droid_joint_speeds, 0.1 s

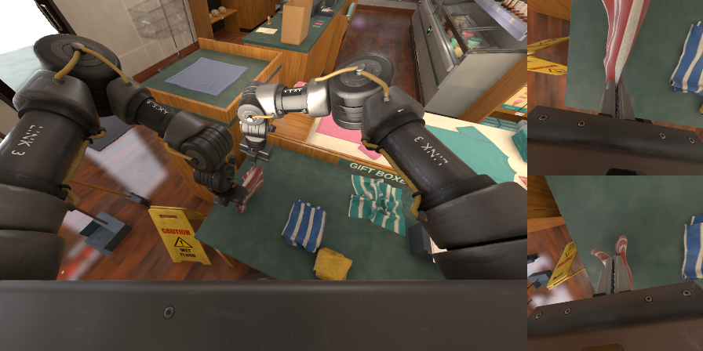R joints 95 -8 -113 70 -67 9 14, 560 27 964, 7 1 -100, -42 -91 -4, 2. L joints 99 12 -118 128 -63 -20 -2, 407 99 964, 19 -9 -98, -42 -91 0, 2. Torso joints 819. Base. Head 0 54. Camera 122 2 1505, 58 0 -81, 0 -100 0

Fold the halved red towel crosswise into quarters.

[-0.17, 0.41, 0.02, 0.57, 0.27, -0.46, 0.12, 1.00, -0.16, -0.32, -0.17, -0.15, 0.11, -0.19, 0.14, 1.00, -0.012, 0.000, 0.000, 0.00, 0.00, 0.00]
